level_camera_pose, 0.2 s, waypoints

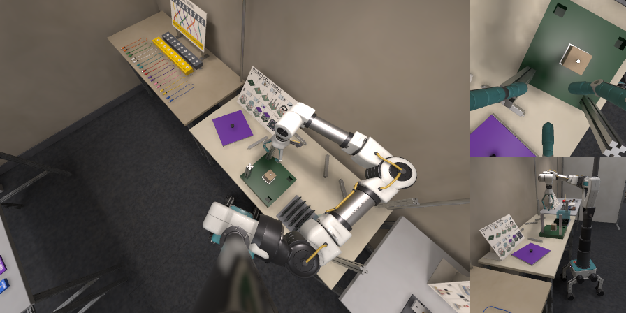R 210 840 347, 5 100 3, -78 6 -62, 59, tips 0 -36 200, 31 18 200, -31 18 200. Base. Head 24 69. Camera 1993, -1 93 36, 100 1 0
R552710337505600503422506438059t500500500i500500500m500500500 B500500500 E500500

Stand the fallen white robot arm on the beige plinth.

Rt500500499 B451514475
